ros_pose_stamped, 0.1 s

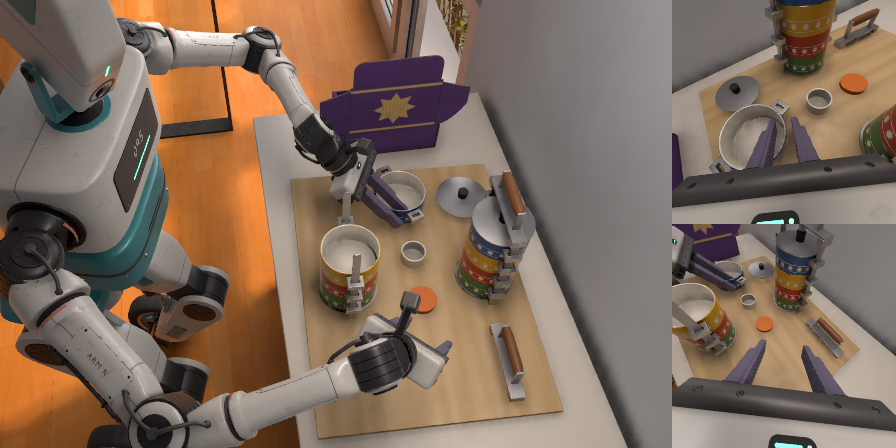R 649 -197 143, 33 58 -75, 87 -50 0, 67. L 598 127 38, 69 -14 -71, -20 -98 0, 28. Base. Camera 529 -725 1176, -4 58 -81, 99 10 2
right_pose: {position: {x: 0.6488, y: -0.1969, z: 0.1430}, orientation: {x: -0.809, y: -0.467, z: -0.309, w: 0.178}}
right_gripper: {position: 0.0667}
left_pose: {position: {x: 0.5984, y: 0.1272, z: 0.0379}, orientation: {x: 0.920, y: -0.091, z: 0.380, w: 0.037}}
left_gripper: {position: 0.0283}
base: {forward: 0.0000, left: 0.0000, turn_left: 0.000}

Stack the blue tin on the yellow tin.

right_pose: {position: {x: 0.6487, y: -0.1969, z: 0.1431}, orientation: {x: -0.809, y: -0.467, z: -0.309, w: 0.178}}
left_pose: {position: {x: 0.5976, y: 0.1279, z: 0.0389}, orientation: {x: 0.920, y: -0.091, z: 0.380, w: 0.037}}
left_gripper: {position: 0.0003}
base: {forward: -0.0001, left: 0.0000, turn_left: 0.000}
